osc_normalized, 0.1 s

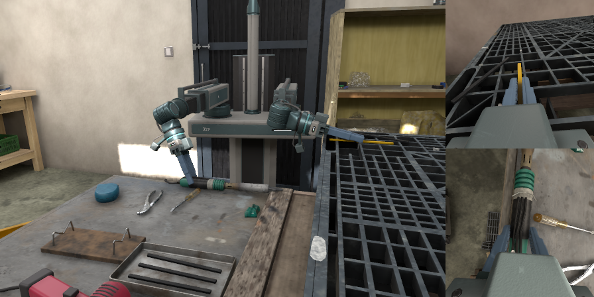R 662 -158 26, 28 41 -87, 96 -17 23, 31. L 680 341 181, 20 96 -22, 98 -20 0, 7. Camera 1628 82 421, -95 -14 -28, -14 99 -2

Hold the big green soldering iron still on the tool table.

[0.000, 0.000, 0.000, 0.000, 0.000, 0.000, 0.32, -0.001, 0.005, 0.000, 0.000, 0.000, 0.000, 0.84]
